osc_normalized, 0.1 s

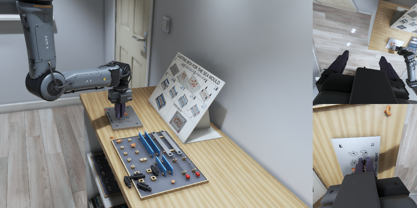R 345 -67 41, 0 -1 -100, -100 -8 0, 11. L 440 374 555, 0 0 -100, 0 -100 0, 94. Base. Camera -6 -1152 665, 39 81 -44, 91 -40 8

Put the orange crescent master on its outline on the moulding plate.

[0.000, 0.000, -0.013, 0.000, 0.000, 0.000, 0.82, 0.000, 0.000, 0.000, 0.000, 0.000, 0.000, -1.00, 0.000, 0.000, 0.000]
